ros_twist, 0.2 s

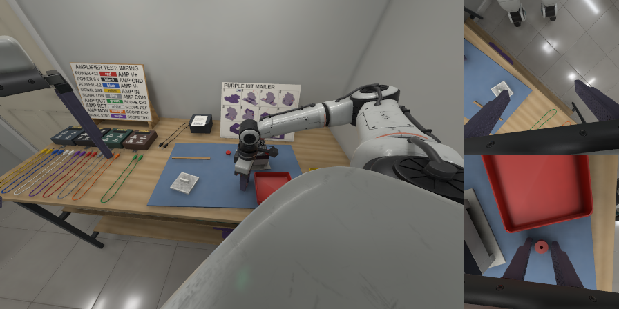R 356 -379 22, 0 0 -100, -38 93 0, 38. L 441 15 363, 0 0 -100, 0 100 0, 128. Base. Head -47 43. Camera 127 -60 549, 50 -53 -68, -73 -69 0

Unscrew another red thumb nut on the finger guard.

right_twist: {linear: {x: 0.003, y: -0.003, z: 0.066}, angular: {x: 0.00, y: 0.00, z: -0.09}}
right_gripper: {position: 0.038}
left_twist: {linear: {x: 0.000, y: 0.000, z: 0.000}, angular: {x: 0.00, y: 0.00, z: 0.00}}
left_gripper: {position: 0.128}
cmd_vel: {linear: {x: 0.000, y: 0.000}, angular: {z: 0.00}}
head: {pan: 0.00, tilt: 0.00}
